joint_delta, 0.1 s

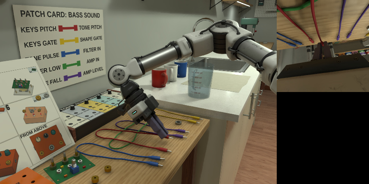R joints 49 108 -107 102 130 -103 37, 603 -31 9, -65 -11 -75, 15 -99 1, 9. Torso joints 617. Base. Camera 339 546 342, 50 -81 -30, -85 -52 0

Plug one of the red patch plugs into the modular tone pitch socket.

R527541561508484530507491 B500500500
